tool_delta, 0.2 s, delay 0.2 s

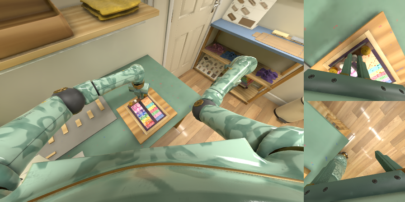R 412 519 375, 0 100 0, 99 0 11, 110. L -76 560 371, -1 100 0, 98 1 -19, 15. Base. Camera 636, 0 86 52, 100 0 0

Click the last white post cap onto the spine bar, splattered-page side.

R500500500 L500500510500500500485 B500500500
